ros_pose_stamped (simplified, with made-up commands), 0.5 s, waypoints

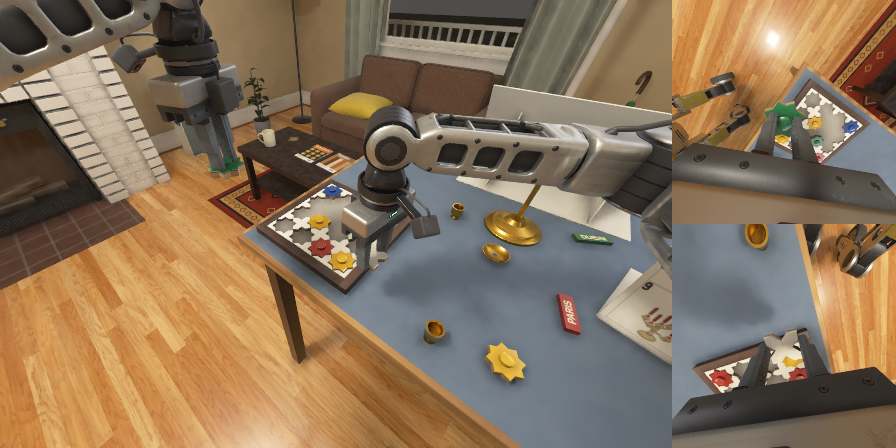R 400 -131 104, 0 0 -100, -54 84 0, 40. L 523 94 246, 0 0 -100, 87 -49 0, 20. Base. Camera 123 -15 443, 73 -13 -67, -18 -98 0
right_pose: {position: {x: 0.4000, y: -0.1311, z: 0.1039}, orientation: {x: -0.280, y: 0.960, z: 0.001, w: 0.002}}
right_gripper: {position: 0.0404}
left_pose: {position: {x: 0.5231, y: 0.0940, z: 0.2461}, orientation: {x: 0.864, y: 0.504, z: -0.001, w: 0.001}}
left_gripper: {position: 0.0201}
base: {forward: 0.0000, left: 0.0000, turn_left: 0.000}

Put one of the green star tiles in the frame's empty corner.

right_pose: {position: {x: 0.3997, y: -0.1311, z: 0.1042}, orientation: {x: -0.280, y: 0.960, z: 0.001, w: 0.002}}
right_gripper: {position: 0.0304}
left_pose: {position: {x: 0.5226, y: 0.0951, z: 0.2465}, orientation: {x: 0.864, y: 0.504, z: -0.001, w: 0.001}}
left_gripper: {position: 0.0002}
base: {forward: 0.0644, left: -0.0032, turn_left: -0.085}
